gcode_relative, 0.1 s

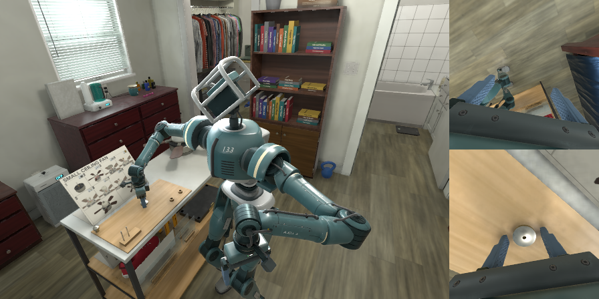R 341 -415 21, 0 -1 -100, -38 -93 1, 62. L 349 370 263, 1 0 -100, 93 -36 1, 110. Base. Camera 655 650 906, -57 -66 -49, -74 67 -4

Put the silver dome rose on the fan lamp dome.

T1 G91 G1 X-0.1 Y-0.2 Z-0.3 A0.0 B0.0 C0.0 S35.6
T2 G91 G1 X0.0 Y0.0 Z0.0 A0.0 B0.0 C0.0 S110.0
